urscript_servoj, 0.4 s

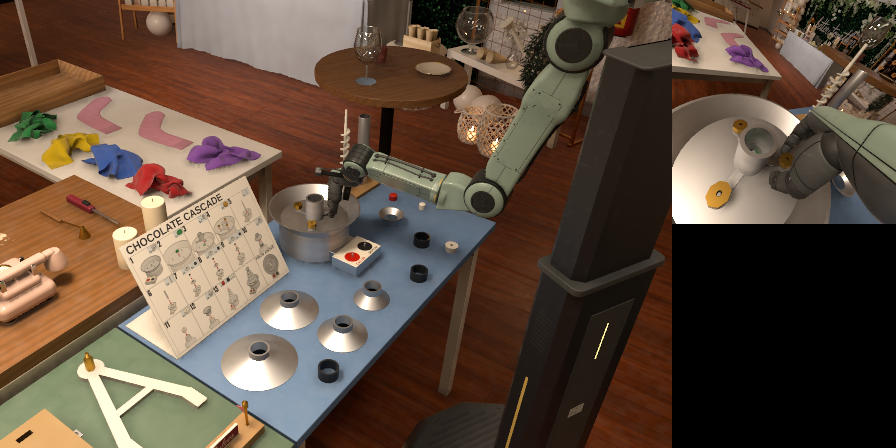R joints -35 11 84 -28 -69 66, 593 267 122, 7 16 -98, 91 -41 0, 18, tips 21 32 149, 21 86 151, 8 52 89, -13 48 80. Torso joints 828. Base. Camera -770 996 1113, 73 -40 -56, -46 -89 3
servoj([-0.6061, 0.1921, 1.4716, -0.4902, -1.2016, 1.1565])
rq_move(214)
set_thumb([0.021, 0.032, 0.149])
set_index([0.021, 0.086, 0.151])
set_middle([0.008, 0.052, 0.089])
set_ring([-0.013, 0.048, 0.080])
set_torso([0.828])
set_base([0.000, 0.000, 0.0000])

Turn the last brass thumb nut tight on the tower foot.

servoj([-0.5522, 0.1591, 1.5082, -0.4652, -1.1908, 1.1032])
rq_move(221)
set_thumb([0.021, 0.031, 0.149])
set_index([0.020, 0.077, 0.149])
set_ring([-0.013, 0.049, 0.079])
set_base([0.000, 0.000, -0.0004])
